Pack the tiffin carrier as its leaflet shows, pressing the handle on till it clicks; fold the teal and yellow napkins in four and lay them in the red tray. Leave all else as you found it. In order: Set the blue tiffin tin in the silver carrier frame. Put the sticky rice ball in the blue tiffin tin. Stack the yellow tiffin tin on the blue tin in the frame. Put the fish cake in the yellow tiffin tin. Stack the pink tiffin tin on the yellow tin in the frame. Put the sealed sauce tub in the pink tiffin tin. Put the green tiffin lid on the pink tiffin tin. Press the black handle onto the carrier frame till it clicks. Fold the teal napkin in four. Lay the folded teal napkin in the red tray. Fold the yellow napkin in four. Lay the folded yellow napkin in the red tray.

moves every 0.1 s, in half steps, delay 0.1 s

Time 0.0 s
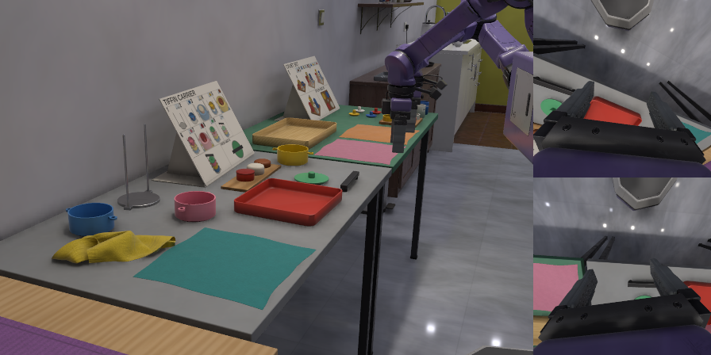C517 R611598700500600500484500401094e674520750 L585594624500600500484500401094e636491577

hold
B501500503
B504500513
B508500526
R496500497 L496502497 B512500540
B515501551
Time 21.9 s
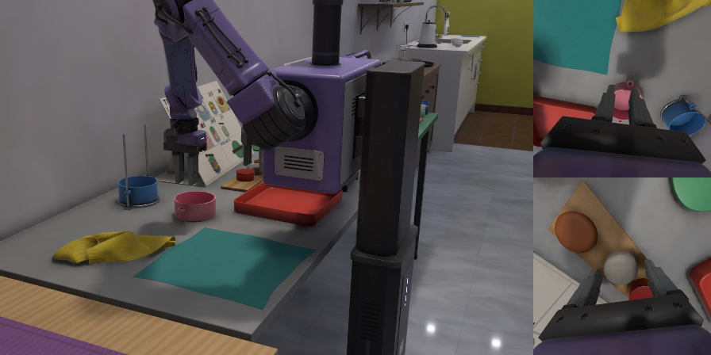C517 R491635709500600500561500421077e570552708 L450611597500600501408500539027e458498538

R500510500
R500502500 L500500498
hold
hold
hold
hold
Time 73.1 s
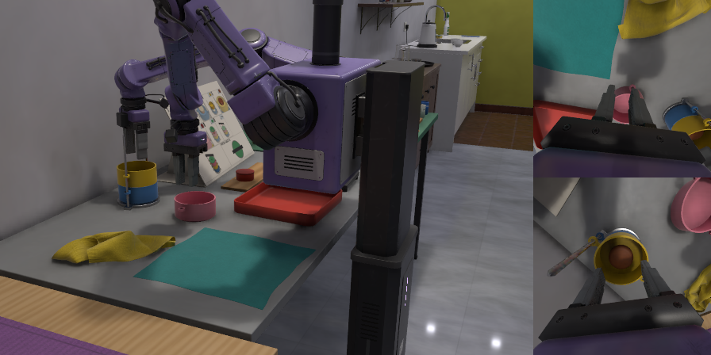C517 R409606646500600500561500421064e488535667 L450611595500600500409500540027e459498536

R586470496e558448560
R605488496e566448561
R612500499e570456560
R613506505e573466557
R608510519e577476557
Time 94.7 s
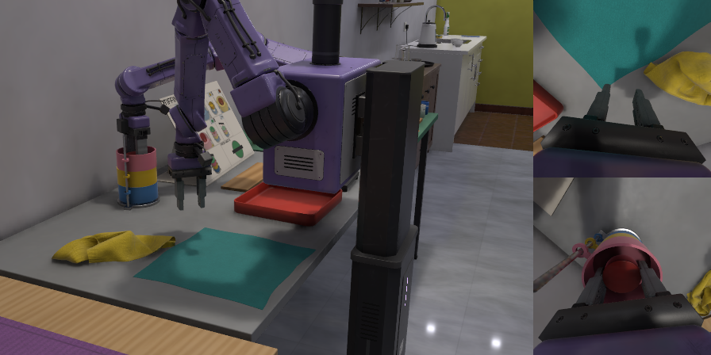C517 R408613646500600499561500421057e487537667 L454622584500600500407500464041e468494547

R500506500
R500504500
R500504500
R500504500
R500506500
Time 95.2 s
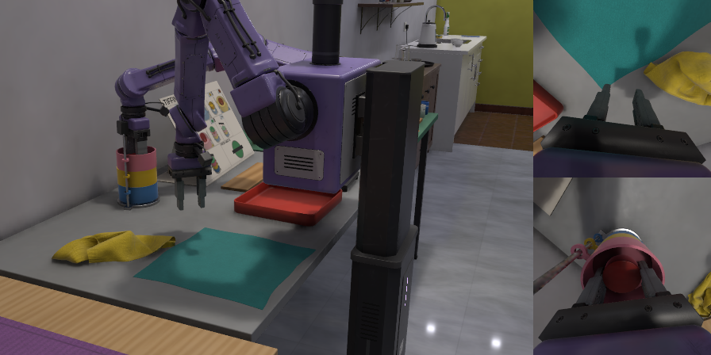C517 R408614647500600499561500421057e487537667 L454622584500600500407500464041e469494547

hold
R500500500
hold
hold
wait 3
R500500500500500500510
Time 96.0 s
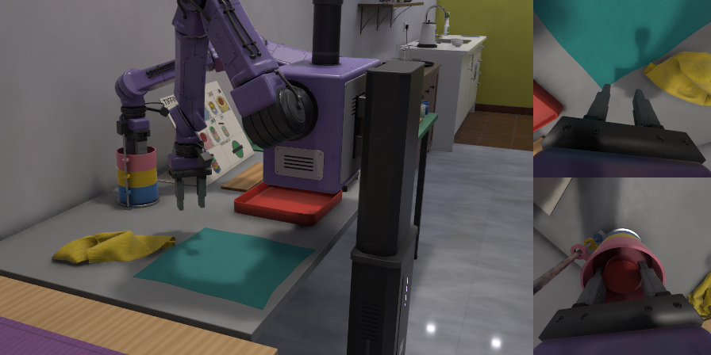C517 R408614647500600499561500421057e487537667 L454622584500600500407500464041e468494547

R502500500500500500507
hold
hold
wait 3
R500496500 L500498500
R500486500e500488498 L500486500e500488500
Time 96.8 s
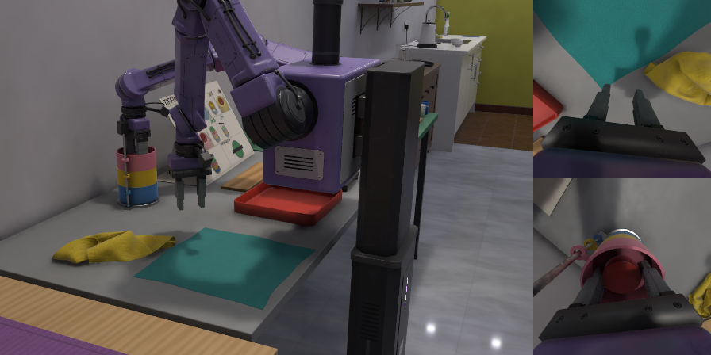C517 R408614647500600499561500421064e487537667 L454622584500600500407500464041e468494547

R500470500e498470498 L500470500e500470500
R500452498e500454498 L500452500e500454498
R500440498e500446498 L502442500e503446493
R500440498e500448500 L502442500e503446493
R500446500e500450500 L500446500e503448494
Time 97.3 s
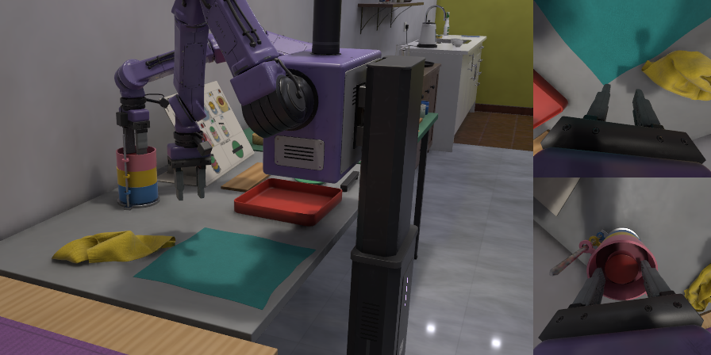C517 R408606647500600499561500421064e487530667 L454615584500600500407500464041e469487546

R500454500e500454500 L500454500e500452500
R500456502e500454500 L500454500e500454500
R500456500e500454500 L500456500e500454502
R500460500e498456500 L500460500e497456506
R500472498e498466500 L500474500e493466513
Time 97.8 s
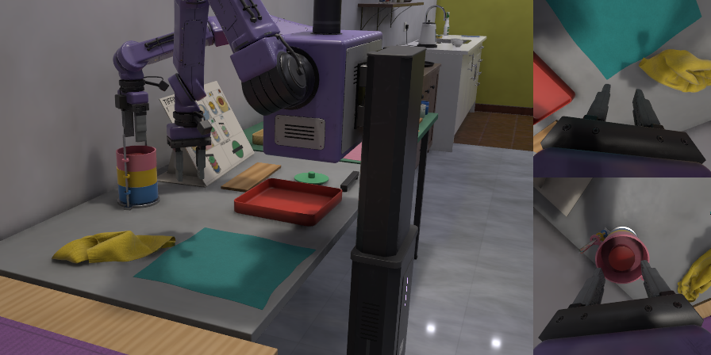C517 R408594647500600499561500421064e487517667 L454602584500600500407500464041e469474545

L500488500
R500500500
hold
hold
hold
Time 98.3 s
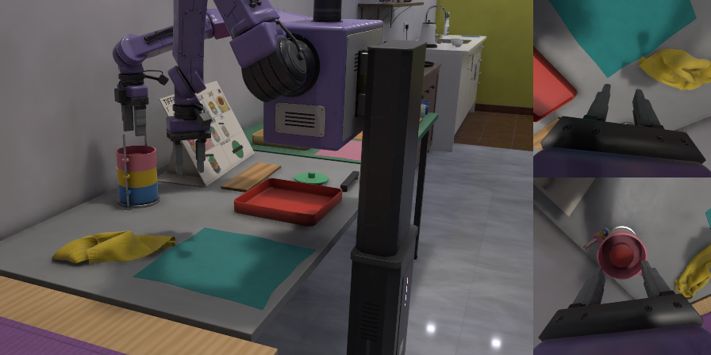C517 R408592647500600499561499421064e487515667 L454600584500600500407500464041e468471547

R520498500 L497500495500498500500
R543500498 L489502494500494500500
R572500497 L480504490500490500500
R593502495 L474504489500488500503
R607502496e560452558 L472504486500486500500
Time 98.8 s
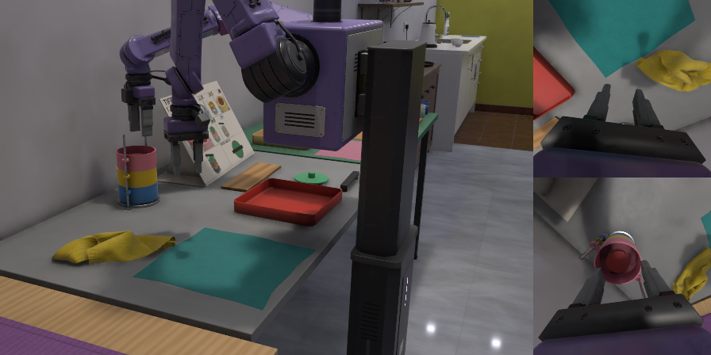C517 R417592646499600499561500421064e493508674 L452601583500600500408500460041e467472546

R611504497e563458555 L470504484500486500500
R609506503e563466553 L470504484500486500500
R608510513500500498497e564472549 L470504484500486502500
R605518526 L470506486500486502500
R601522536 L470506486500484502500
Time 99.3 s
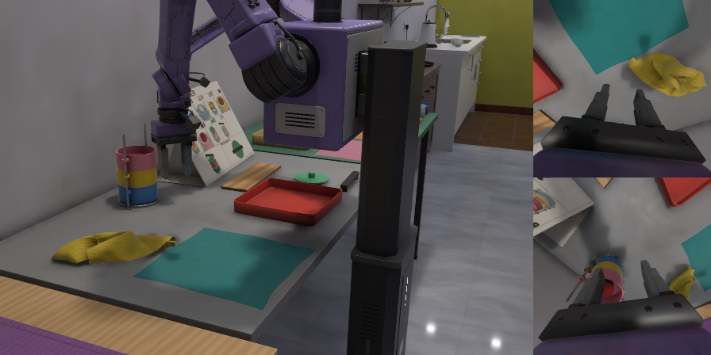C517 R439593647499600499561500421062e505501684 L445602580501600500413501451044e464473544

R598526543 L470504486500484500503
R595528549500500498497e572504550 L470504486500486500500
R592530550e576512549 L470506484500486500500
R592530552e580516548 L470506484500486500500
R592530552e583518543 L470506486500486500500
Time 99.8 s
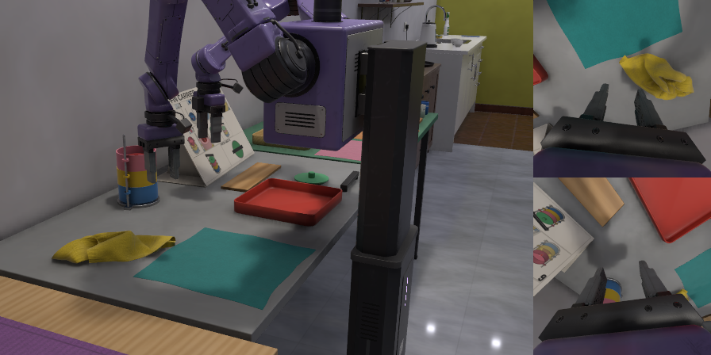C517 R463599658499600499561500421058e525500698 L438603576500600500420500440047e461475542

R592530552500500498496e590524540 L470504486500486500503
R592532552e597532537 L470506486500486502500
R592530552e606540533 L470506484500484502500
R592530552e617550529 L470504486500486502500
R592530552502500498497 L470504486500486500500
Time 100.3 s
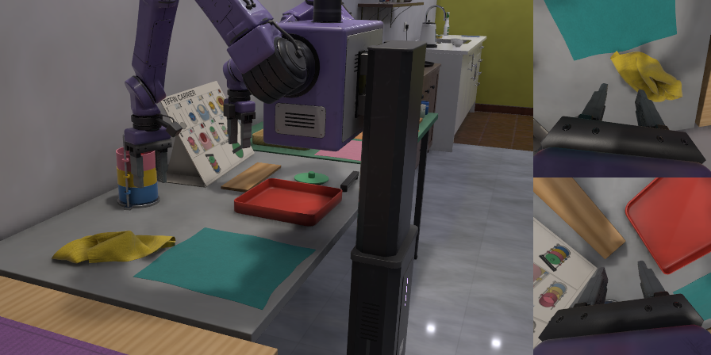C517 R484606670499600499561500421054e549509707 L431604573500600500427500431050e458477541

R581526546 L474504487500488500500
R566522537e604564500 L478504488500488500503
R557520531e563506490 L482504488500490500500
R565524535e513414474 L480504488500490500500
R579526546502500498496e476352457 L474504487500488500500
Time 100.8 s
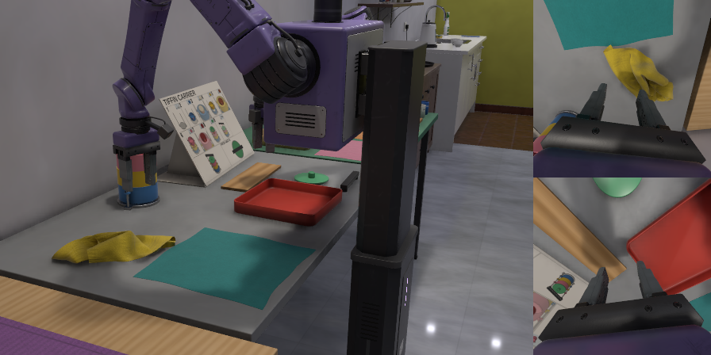C517 R499611678499600499561500421051e568519707 L426605570500600500434500425053e456478540

R587528553e463354448 L470506486500486500500
R589526554e465388450 L468506484500486500503
R591526554e463422460 L470506486500486500500
R591528554500502500497e455442469 L470504486500486502500
R588532552e450464482 L470504486500486502500
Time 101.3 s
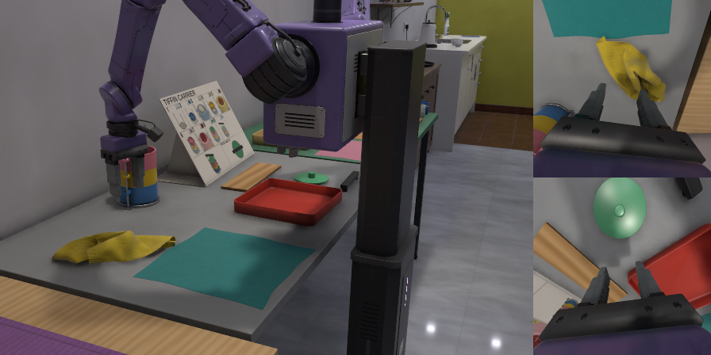C517 R518618689500600500561500421047e562492697 L420607567501600500442500419056e453480538

R581536546e450486494 L470506484500486500500
R562544536e459512511 L470506486500486500500
R544552525e477536526 L470506486500486500503
R524558513e505554536 L470506486500486500500
R511558506e523560537 L470504486500486500500
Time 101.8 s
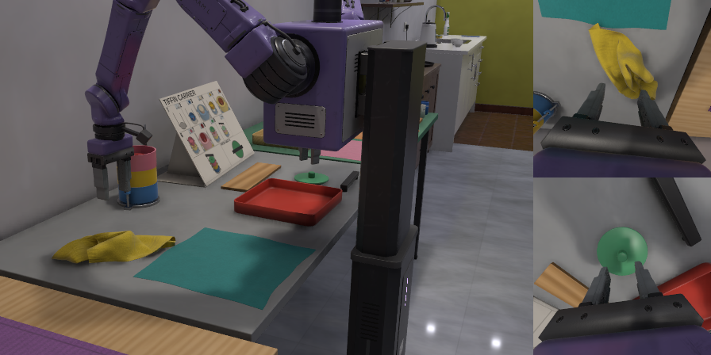C517 R535627698500600499561500421044e553490697 L413608563500600500451500413059e450483537

R504550503502500500500e527556530 L474504487500486500500
R500538500e523544521 L480504488500490500500
R500522500e516528511 L487504491500494500500
Re509514506
hold
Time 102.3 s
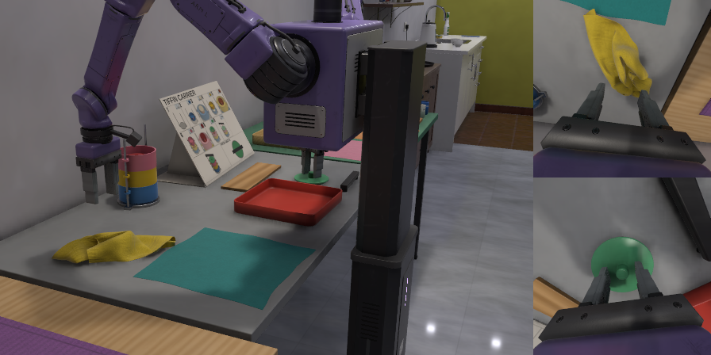C517 R536638699500600500561500421044e557501703 L407609561500600500459500409059e448485535

hold
hold
R500500498500500500495
hold
R500500498500500500495
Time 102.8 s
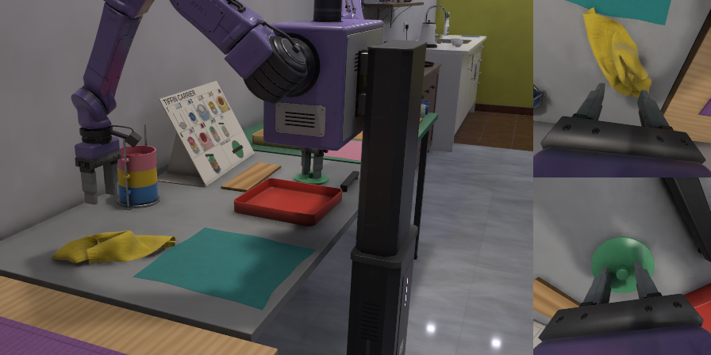C517 R536638699500600500561500421039e558502704 L407609561500600500460500409059e448485535

hold
R500500500500500500495
hold
R500500500500500500495
hold
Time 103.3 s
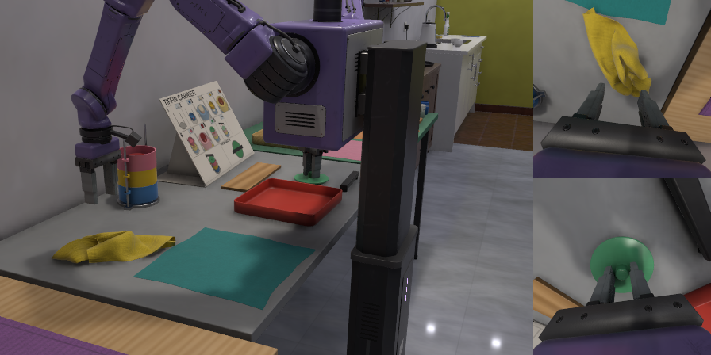C517 R536638699500600500561500421029e558502704 L407609561500600500460500409059e448485535

R500500500500500500495
hold
R500500500500500500495
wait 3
R496490501
R494478501
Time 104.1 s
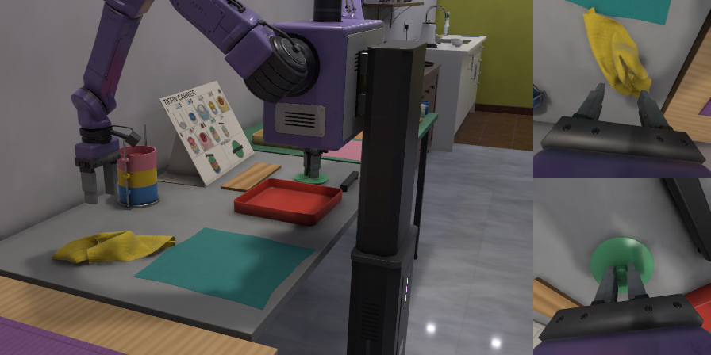C517 R536638699500600500561500421021e558502704 L407609561500600500460500409059e448485535

R488462500
R482452497
R469446490
R457446480
R440452464
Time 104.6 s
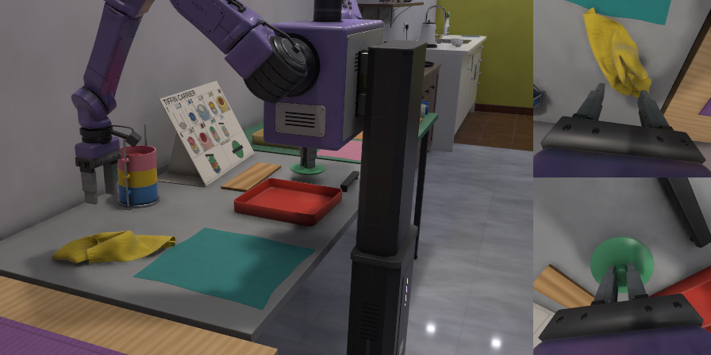C517 R532628699500600500561501421021e550492699 L407609561500600500460500409059e448485535

R426460451
R417466445e461476472
R415468443e466482475 L500498500
R416470441e470486478
R416470441e469490480
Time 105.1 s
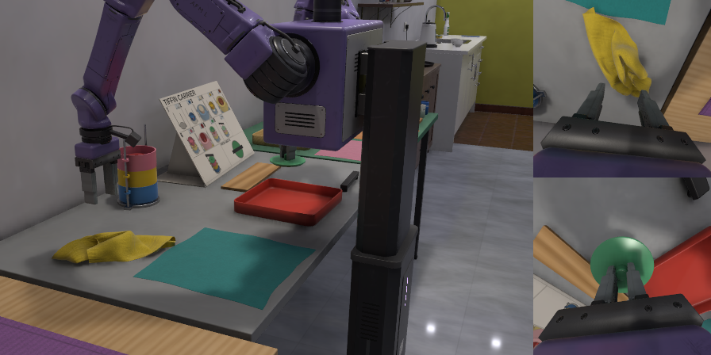C517 R514620687500600501561500421021e538484691 L407609561500600500460500409059e448485535

R416470441
R414468441
R413468443
R413468443
R413468443
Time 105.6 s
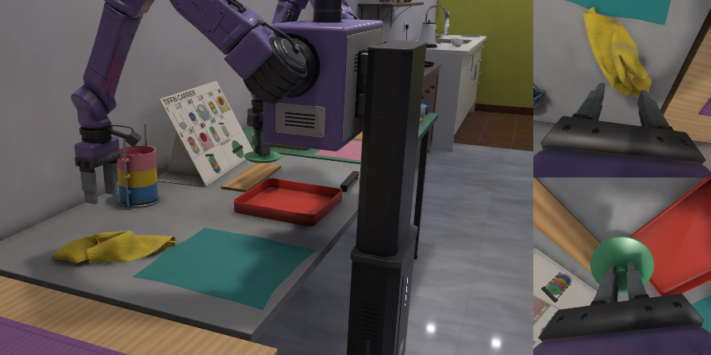C517 R495613674500600501561501421021e529482685 L407609561500600500460500409059e448485535

R414470441e464504485
R413470443
R413468443
R413468443
R414468441
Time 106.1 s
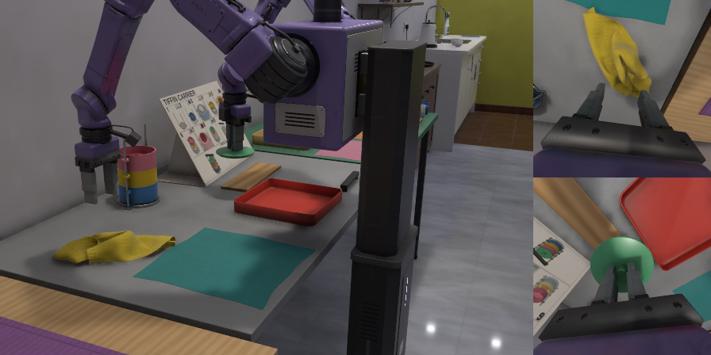C517 R475606660500600501561500421021e520482681 L407609561500600500460500409059e448485535

R414468441
R413468443
R415470445
R414472449e456520475
R412476459
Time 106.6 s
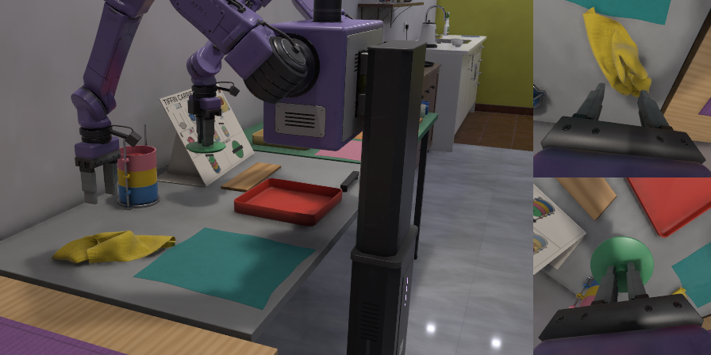C517 R455599647500600501561500421021e510484673 L407609561500600500460500409059e448485535

R412480471
R413486485
R415492496
R420496505
R422498512
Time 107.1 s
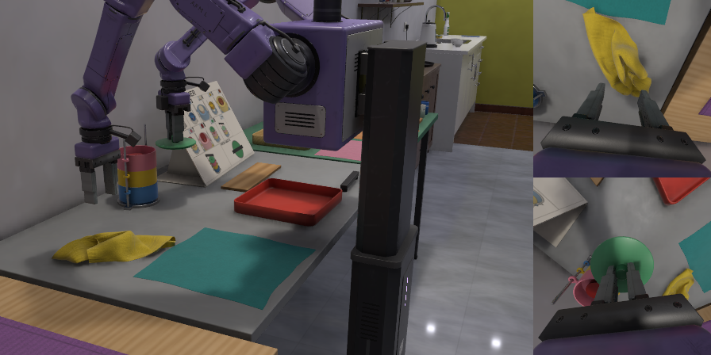C517 R435595642500600500561500421021e500490668 L407609561500600500460500409059e448485535

R424498514
R424500516
R424500516
R426500514
R432504513
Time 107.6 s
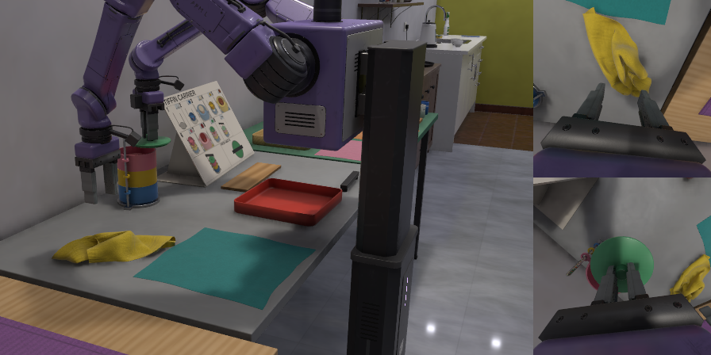C517 R417595645500600500561500421021e491501664 L407609561500600500460500409059e448485535

R443510511
R466516508
R485516503
R498512502
hold
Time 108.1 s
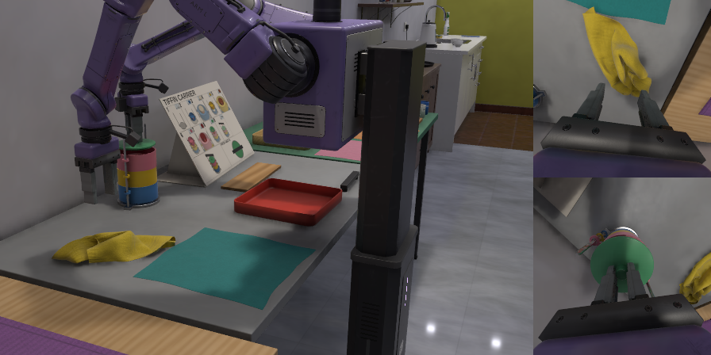C517 R408598647500600500561500421021e485511660 L407609561500600500460500409059e448485535

hold
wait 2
R502500500
R502502498
R502504498498498498500
R502506500
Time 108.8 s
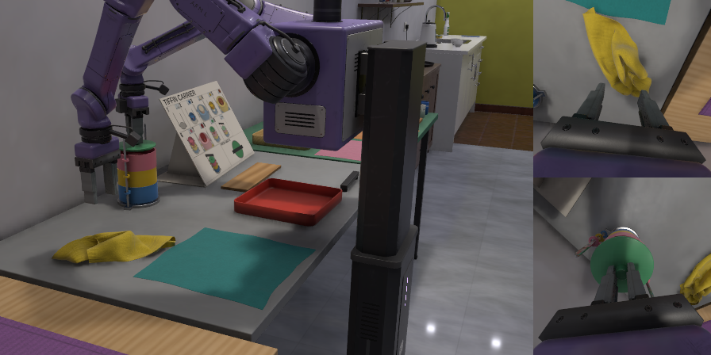C517 R408599647500600500561500421021e485511660 L407609561500600500460500409059e448485535

R502506500
R502506500
R500504500
R500504500
R500506500
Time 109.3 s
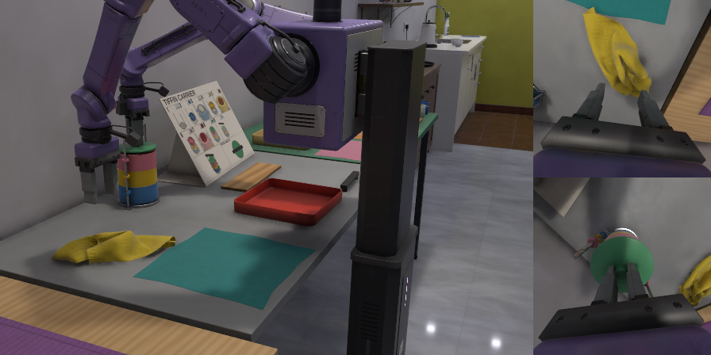C517 R408600647501600500561499421021e485513660 L407609561500600500460500409059e448485535

R500506498
R500506500
R500504500
R502504500
R502504500
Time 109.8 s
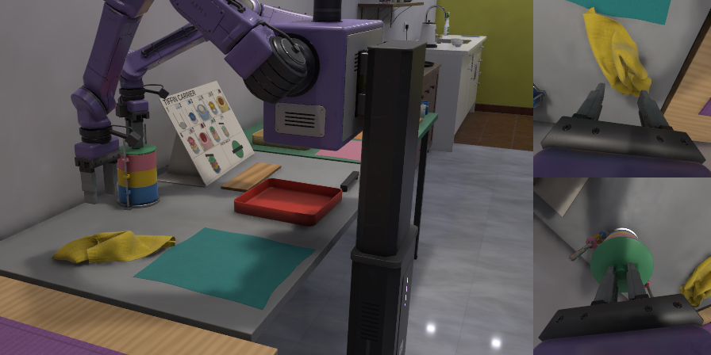C517 R408602647501600500561499421021e484514660 L407609561500600500460500409059e448485535

R502504500
R500506500
R500506500
R500500500500500500500
hold
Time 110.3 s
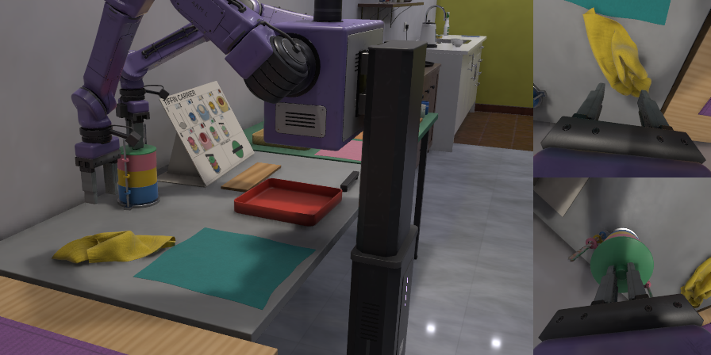C517 R409602647500600500561500421021e484514659 L407609561500600500460500409059e448485535

hold
hold
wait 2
R500500500500500500523
hold
hold
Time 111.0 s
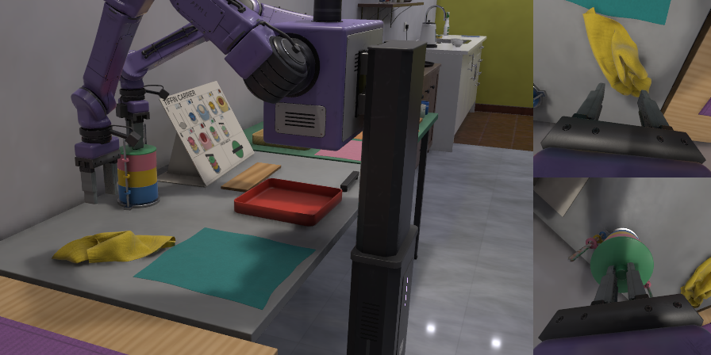C517 R409602647500600500561500421032e484513659 L407609561500600500460500409059e448485535

hold
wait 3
Re497490483
Re495482471
Re495480462
R500492500
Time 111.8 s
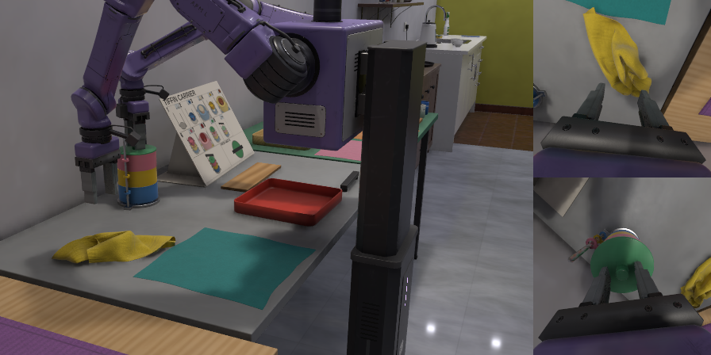C517 R409602647500600500562500421044e484512657 L407609561500600500460500409059e448485535

R500482500e501484484
R508466502e509470496
R518454499
R545456497
R576472494
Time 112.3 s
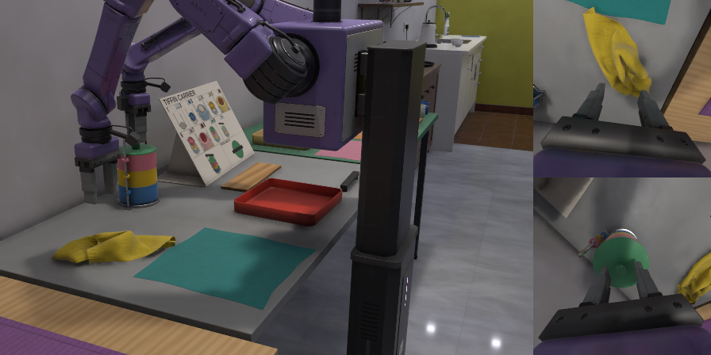C517 R410596647500600500562500421044e485506654 L407609561500600500460500409059e448485535

R601490495
R613500497
R614504501
R613506507500498498500
R611512517500494498500
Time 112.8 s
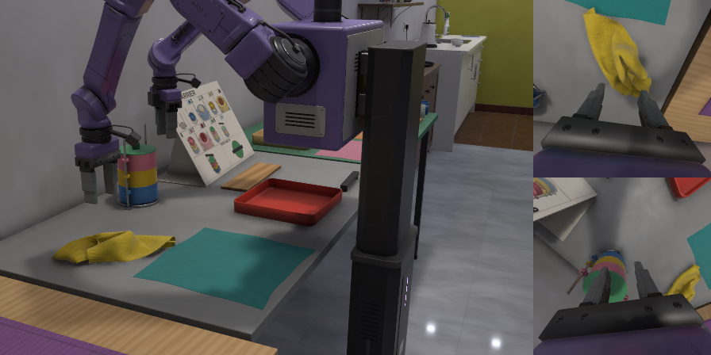C517 R433594646500600500562500421044e497488657 L407609561500600500460500409059e448485535

R607518529500490498500
R603524538498488498500
R599528548498486498500
R596530551500484500500
R596530553500484500500
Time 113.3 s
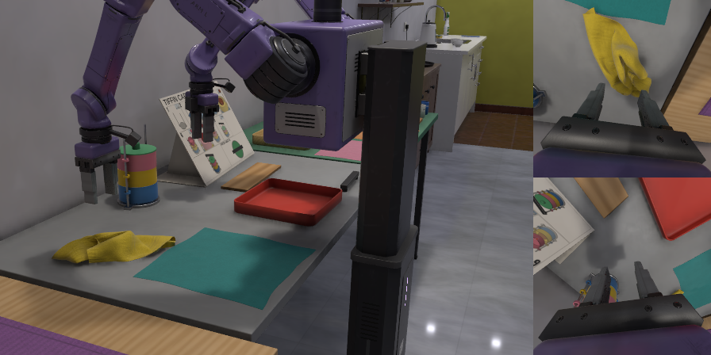C517 R457598654500600500568500427044e508479663 L407609561500600500460500409059e448485535

R596530551500484500500
R596530551500484498500
R594530551500484498500
R594530551500484498500
R594530551502486500500
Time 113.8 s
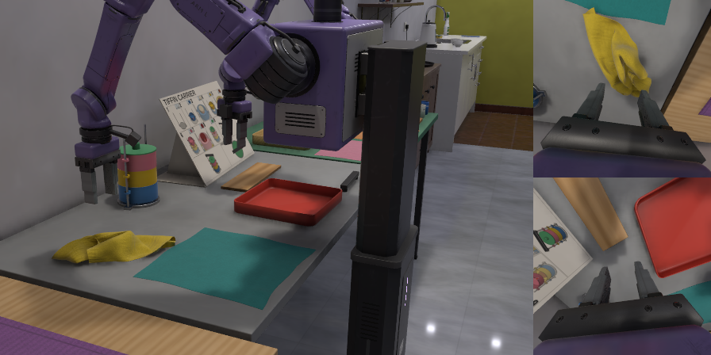C517 R478605666500600499577500436044e518476671 L407609561500600500460500409059e448485535

R596530551502486500500
R596528553502486498500
R594528553500484498500
R594530553500484498500
R594530553500484500500
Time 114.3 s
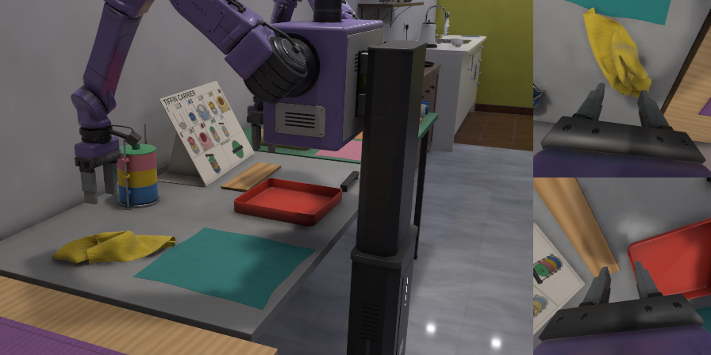C517 R500612678500600499584500446044e524477677 L407609561500600500460500409059e448485535

R596530553502484500500
R596530553502484500500
R596528549502486498500
R595528547502486498500
R594528539500488498500e480526519
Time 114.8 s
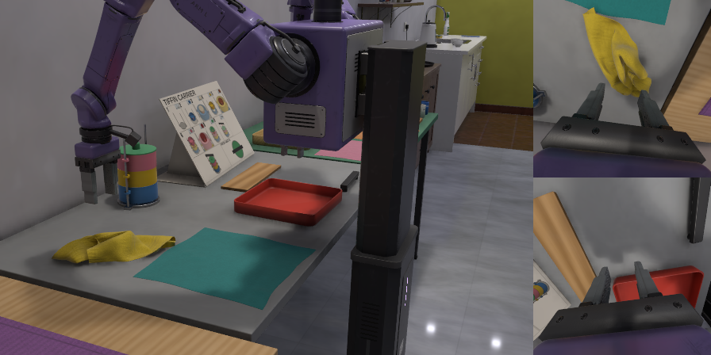C517 R522619690500600500590500457044e529480684 L407609561500600500460500409059e448485535

R592528528500490498500e457534514
R591524513500494498500e447542512
R587522501502496498500e449546513
R585520492
R582520485502498500500
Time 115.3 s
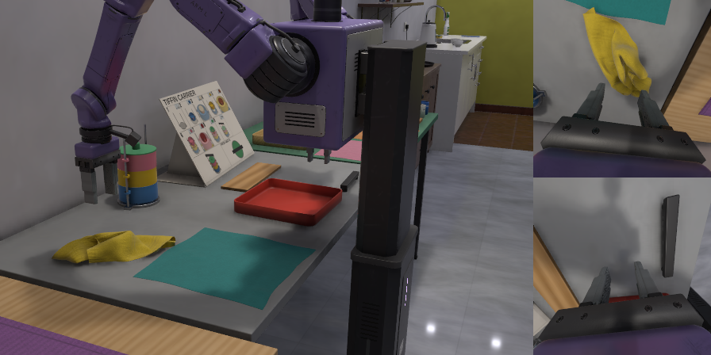C517 R543625694500600500593500463044e521488688 L407609561500600500460500409059e448485535

R583520481
R581520479
R575524482
R564532484
R547540489
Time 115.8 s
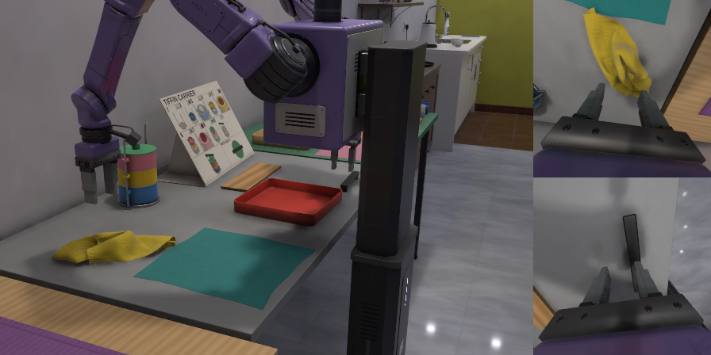C517 R561630690500600500593500463044e520500696 L407609561500600500460500409059e448485535

R528544493
R511542498
R502534498
R498522500
Re507504505
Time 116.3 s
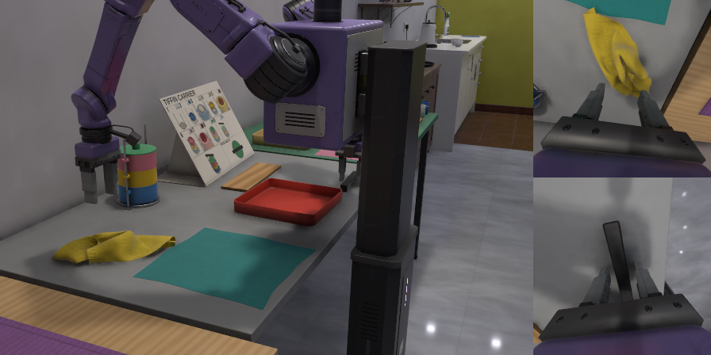C517 R566640689500600500593500463044e524513703 L407609561500600500460500409059e448485535

hold
hold
hold
hold
R500500498500500500460
R500500498500500500460
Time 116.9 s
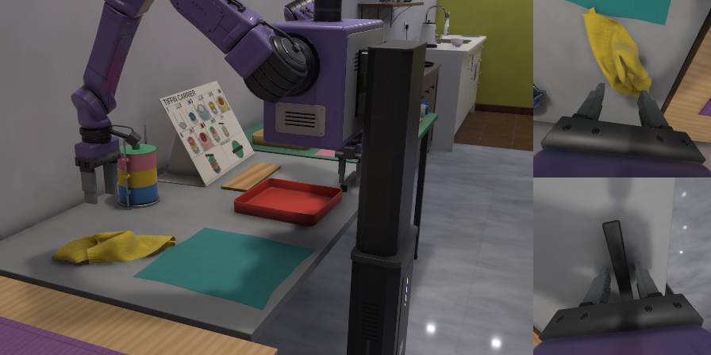C517 R566640689500600500593500463044e525513703 L407609561500600500460500409059e448485535

R500500500500500500460
R500500500500500500479
hold
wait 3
R500492500
R500482500
